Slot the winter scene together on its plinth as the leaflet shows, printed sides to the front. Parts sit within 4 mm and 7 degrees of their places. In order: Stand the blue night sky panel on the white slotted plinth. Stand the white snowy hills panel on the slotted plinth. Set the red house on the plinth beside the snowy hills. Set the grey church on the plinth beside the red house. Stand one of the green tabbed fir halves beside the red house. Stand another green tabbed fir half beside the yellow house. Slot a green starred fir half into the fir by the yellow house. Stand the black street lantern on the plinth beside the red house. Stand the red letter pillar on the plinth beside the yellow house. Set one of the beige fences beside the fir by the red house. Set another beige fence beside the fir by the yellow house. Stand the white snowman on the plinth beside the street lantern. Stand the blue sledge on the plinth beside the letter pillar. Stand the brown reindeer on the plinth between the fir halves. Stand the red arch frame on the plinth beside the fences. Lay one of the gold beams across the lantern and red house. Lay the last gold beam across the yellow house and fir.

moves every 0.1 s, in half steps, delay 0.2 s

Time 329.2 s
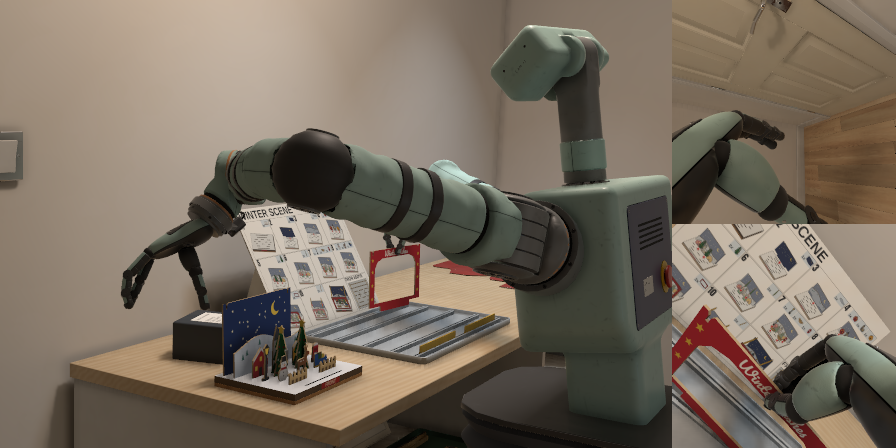C507 R540577781496600503415495553000t514534604i517545605m504544605e612554718 L449563556504593464598503520080t513510603i518411604m503410605e498514507

hold
hold
hold
hold
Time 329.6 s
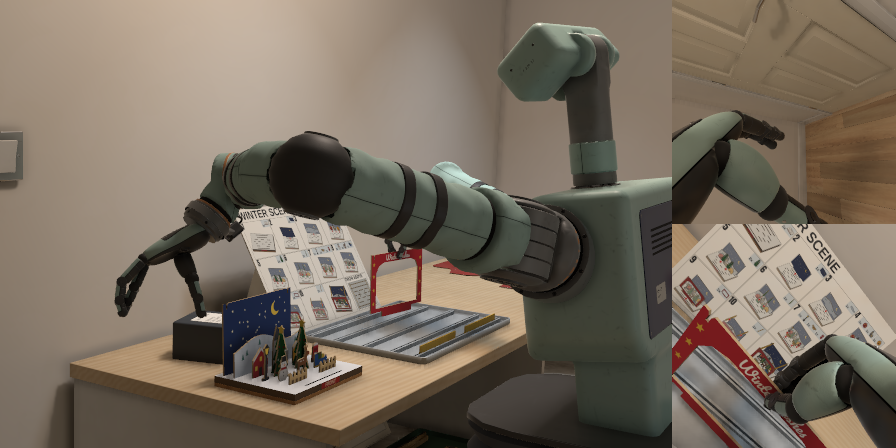C507 R540579777496600503416495553000t514534604i517545605m504544605e612554715 L449564553504593463598503520080t513510603i518411604m503410605e498514504

hold
hold
hold
hold
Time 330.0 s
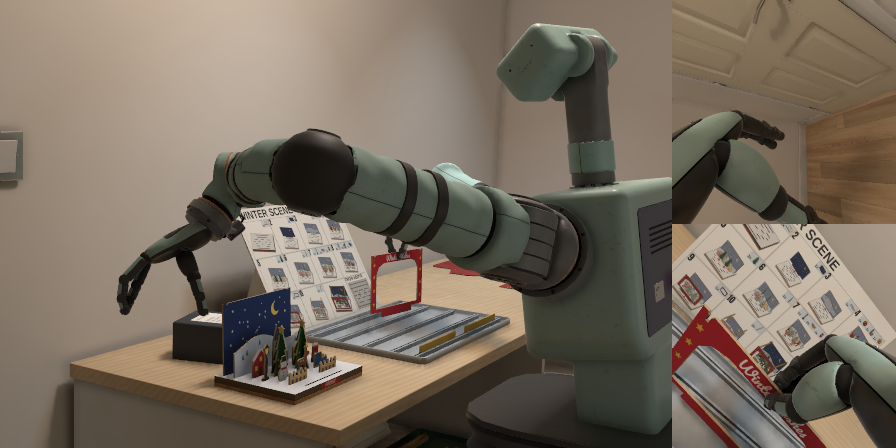C507 R540578777496600503415495553000t514534604i517545605m504544605e613554715 L449563552504593463598503520080t513510603i518411604m503410605e498514503

hold
R498488482
R490480461
R483482436
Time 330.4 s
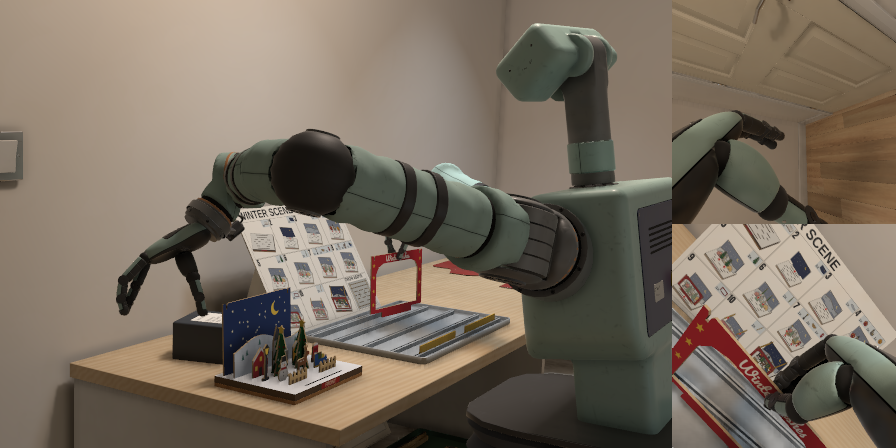C507 R540579777496600503415495553000t514534604i517545605m504544605e612554715 L449564553504593463598503520080t513510603i518411604m503410605e498514503

R475488417500498500500
R470490406
R469488402500498502500
R471488402
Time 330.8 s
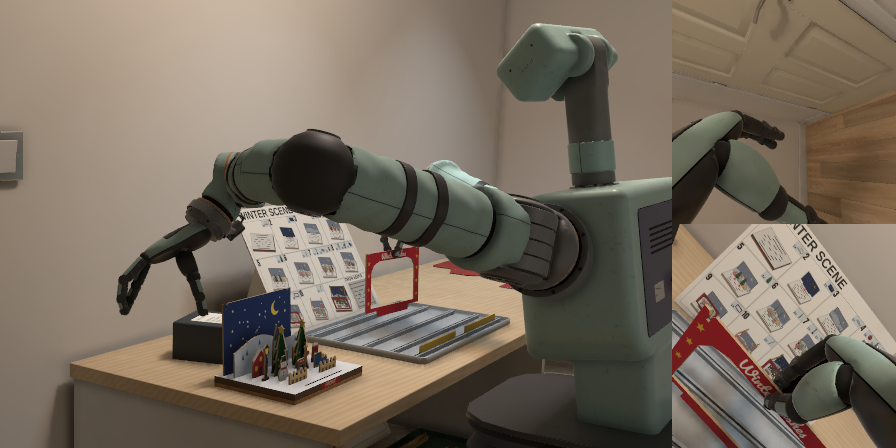C507 R535576762496600504415495553000t514534604i517545605m504544605e618557715 L449563553504593463598503520080t513510603i518411604m503410605e498514503

R471488400498496500500
R469488400498496500500
R469488402
R469488402500498502500
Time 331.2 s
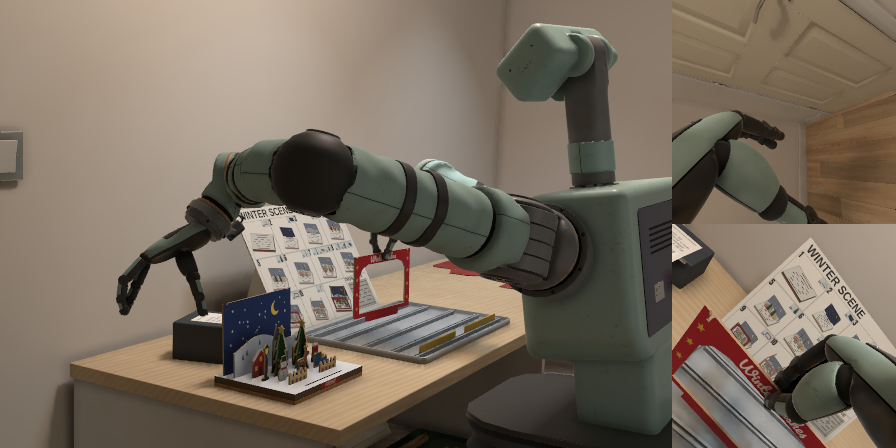C507 R528574740496600504414494552000t514534604i517545605m504544605e618557714 L449564553504593463598503520080t513510603i518411604m503410605e498514503

R469490400500496502500
R469488400500496500500e455506493
R471488402500496500500e449506490
R471488402
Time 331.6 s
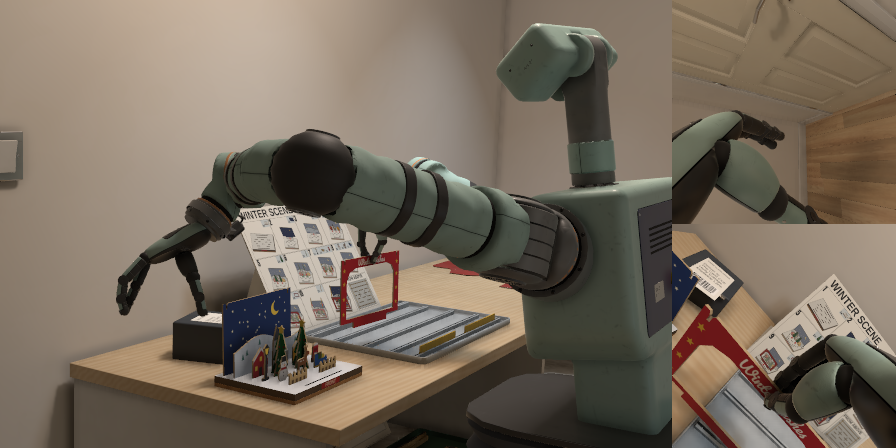C507 R522573722495600505414493550000t514534604i517545605m504544605e614558714 L449564553504593463598503520080t513510603i518411604m503410605e498514503

R471488404500498500500
R471492402500498500500
R471498402500496502500
R471504402
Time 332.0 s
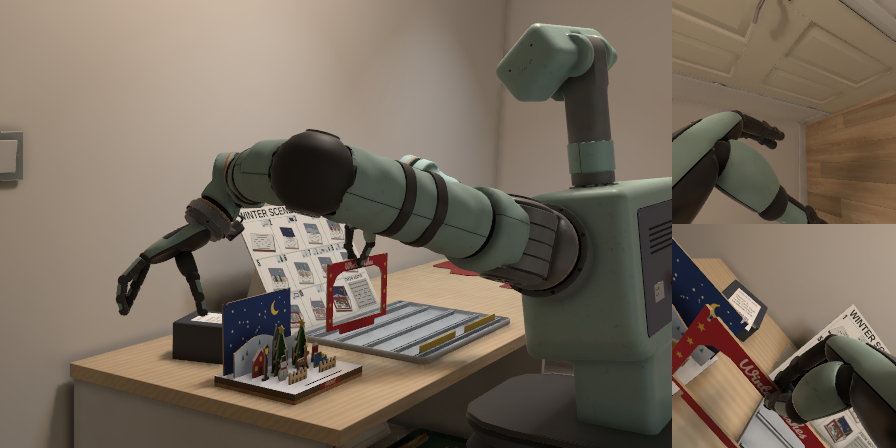C507 R514570698495600506413493549000t514534604i517545605m504544605e599557711 L449564553504593463598503520080t513510603i518411604m503410605e498514503

R471508404500498500500e431508466
R471512404500498500500e432510460
R472514406e436510459
R477520419
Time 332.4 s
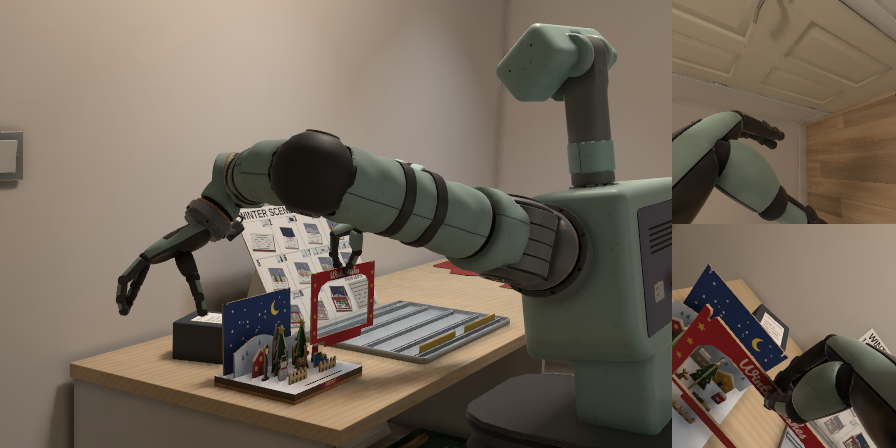C507 R507572676494600506412492547000t514534604i517545605m504544605e584558704 L449564553504593463598503520080t513510603i518411604m503410605e498514503

R483526436500498500500
R490526461
R498522482
R503512494
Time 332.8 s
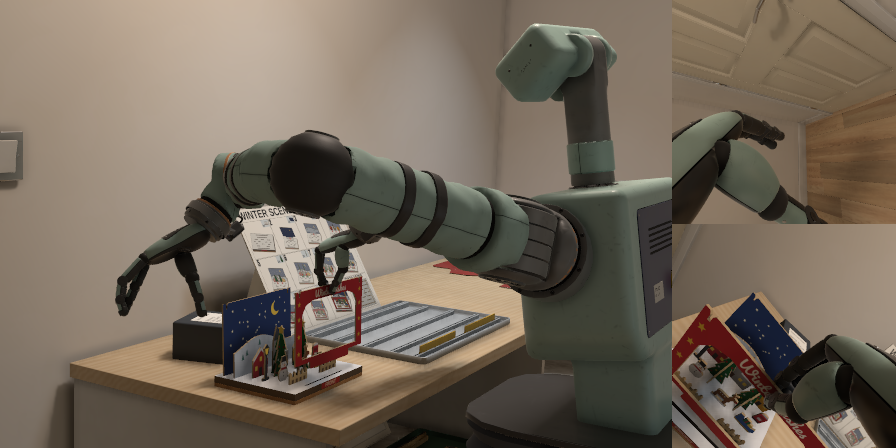C507 R502578660494600506412492546000t514534604i517545605m504544605e575560696 L449564552504593463598503520080t513510603i518411604m503410605e498514503

hold
hold
hold
hold
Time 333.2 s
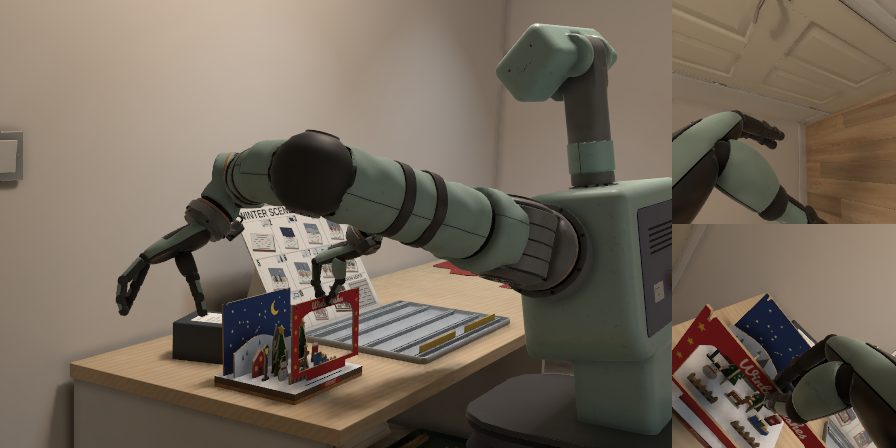C507 R502581658494600506412492546000t514534604i517545605m504544605e575562696 L449564553504593463598503520080t513510603i518411604m503410605e498514503

hold
hold
R504498502
hold
R504496500
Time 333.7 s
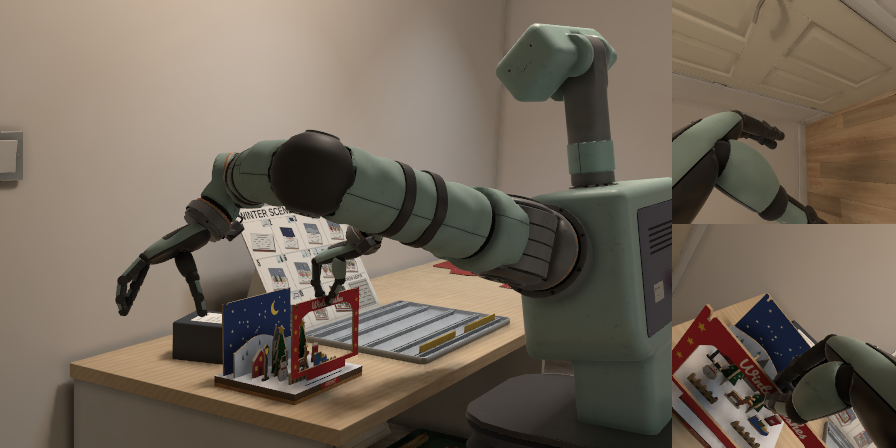C507 R502581658494600506412492546000t514534604i517545605m504544605e575562696 L449564552504593463598503520080t513510603i518411604m503410605e498514503

hold
hold
R502500502500496502500
R500500504498494502500
R500500504498496502500
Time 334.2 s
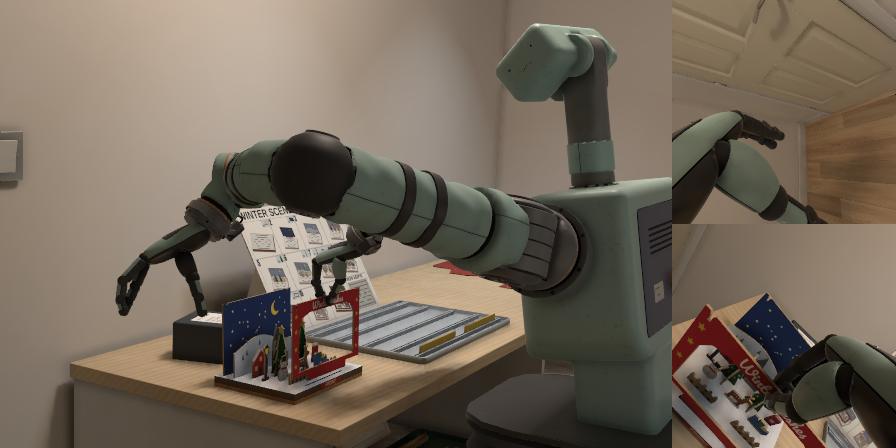C507 R502581659494600506411492545000t514534604i517545605m504544605e576562696 L449564552504593463598503520080t513510603i518411604m503410605e498514503

hold
hold
hold
R504498500
R502500500
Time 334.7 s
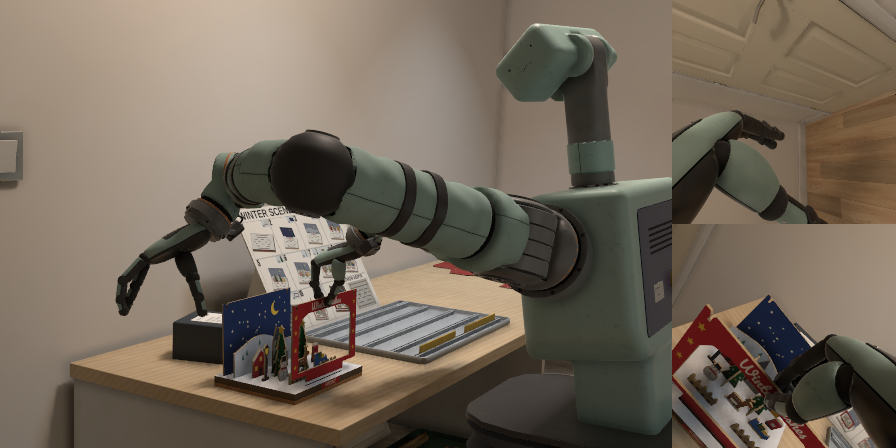C507 R501581659493600505410491543000t514534604i517545605m504544605e577563697 L449564552504593463598503520080t513510603i518411604m503410605e498514503

R502502500
hold
R504500498
R504500498
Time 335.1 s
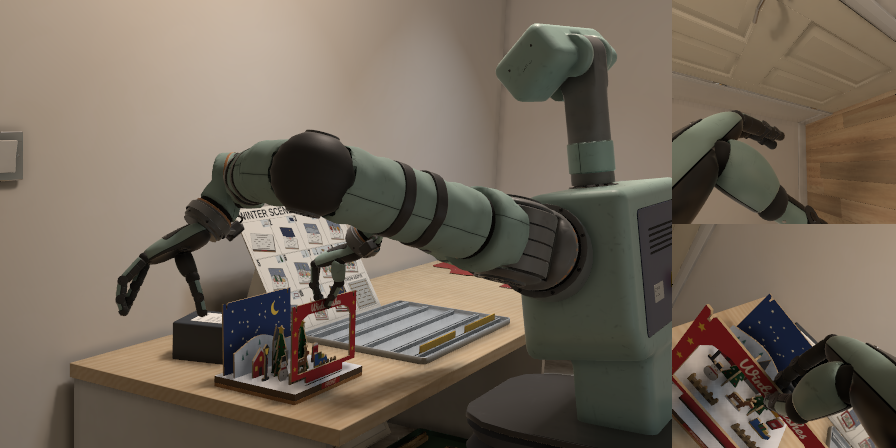C507 R501582659493600505410491543000t514534604i517545605m504544605e577563696 L449564552504593463598503520080t513510603i518411604m503410605e498514503

R504502500
R502502500
R502500500
R502500500
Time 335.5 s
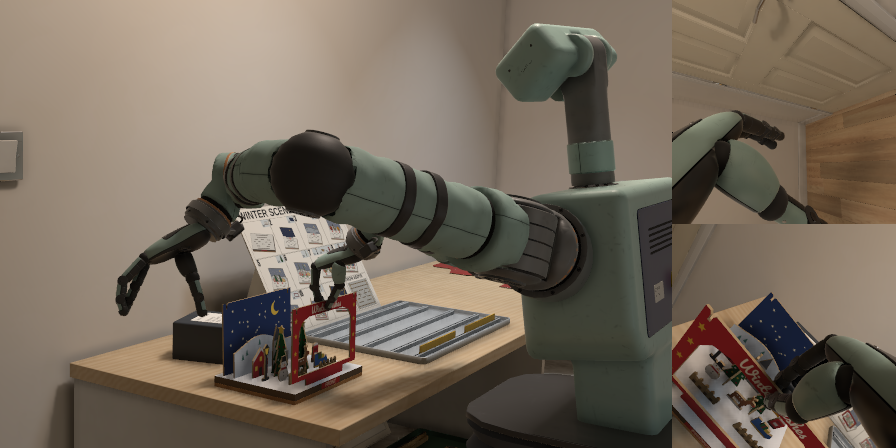C507 R501583659493600505410491543000t514534604i517545605m504544605e577564696 L449564552504593463598503520080t513510603i518411604m503410605e498514503

hold
R504498500
hold
hold
R506502499502500502500
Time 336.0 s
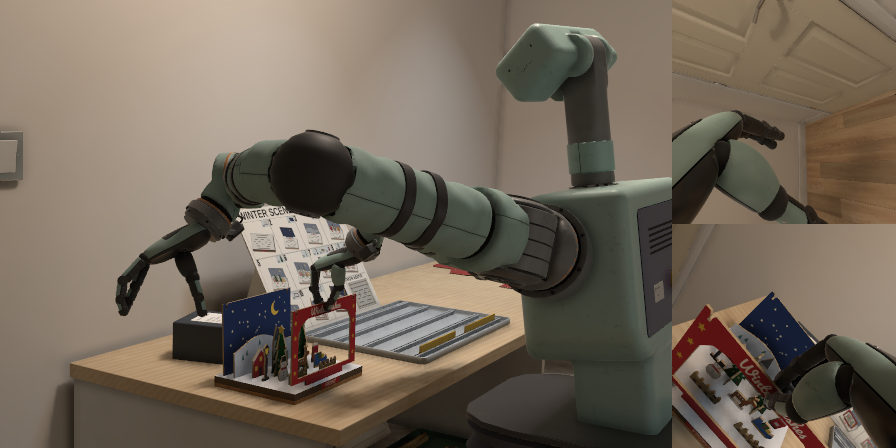C507 R501584659493600505410491543000t514534604i517545605m504544605e577564696 L449564552504593463598503520080t513510603i518411604m503410605e498514503

R506506497
R506506499
R504506500
hold
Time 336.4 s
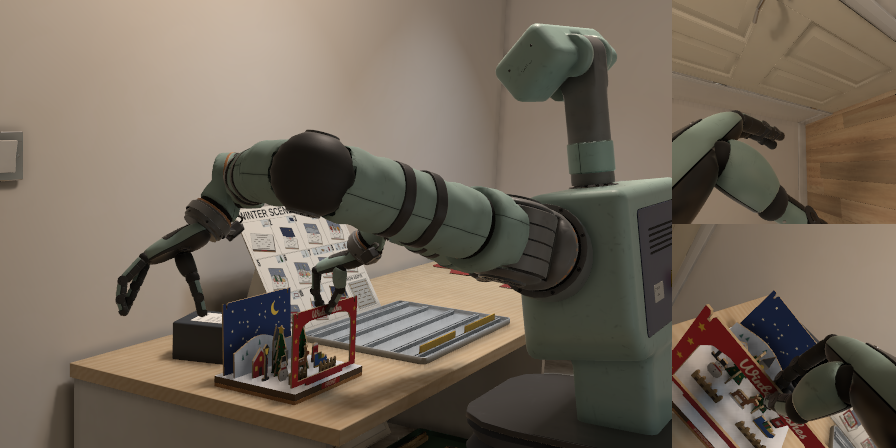C507 R502585659492600506410490543000t514534604i517545605m504544605e578565696 L449564552504593463598503520080t513510603i518411604m503410605e498514503

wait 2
R504498500t501506498i500496499m500498499
Rt500501500i500499500m500499500
Rt500499500i500501500m500501500
Rt500498500i500502500m500502500
Rt500498500m500503500
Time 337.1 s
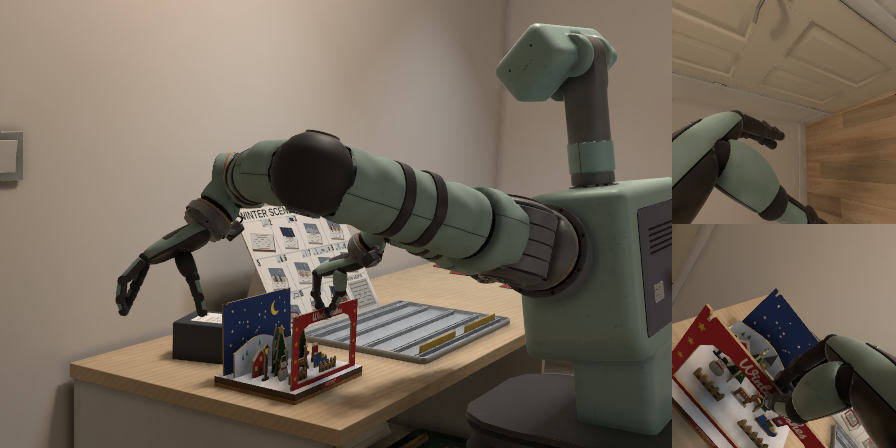C507 R502586659492600506410490543000t514532605i517546606m504544606e578566696 L449564552504593463598503520080t513510603i518411604m503410605e498514503

Rt500497500i500503500m500503500
Rt499495500i500505500m500506500
Rt499496500
hold
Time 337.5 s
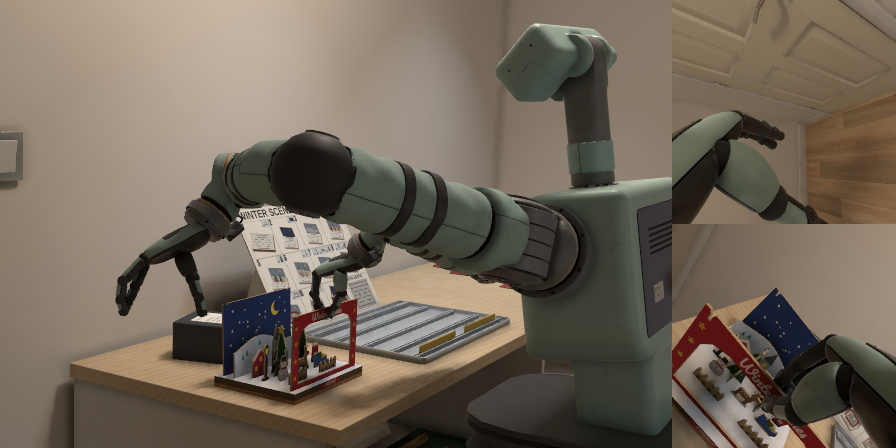C507 R502586659492600506410490543005t514530604i517548605m504548606e578566696 L449564553504593463598503520080t513510603i518411604m503410605e498514503

hold
R504486500m499501500
R506468503
R513458514
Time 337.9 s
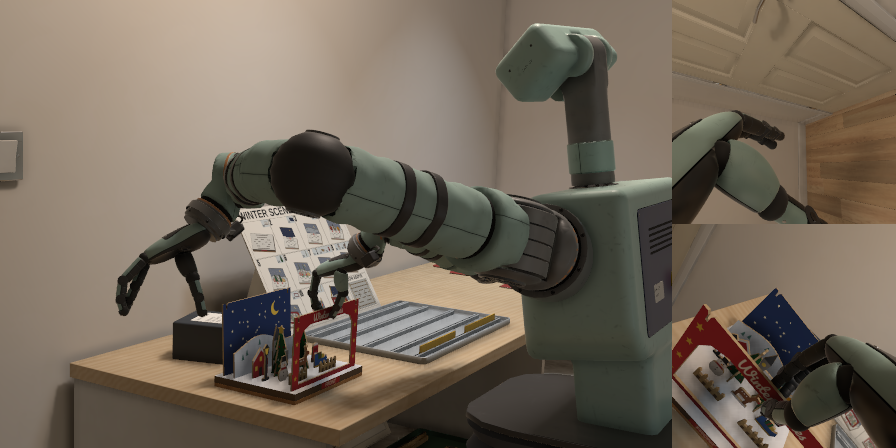C507 R502585659492600506410490543013t513527604i517552606m504552606e578565696 L449564552504593463598503520080t513510603i518411604m503410605e498514503

R527460531
R542470551500502500500
R557486569
R566500578498504500500
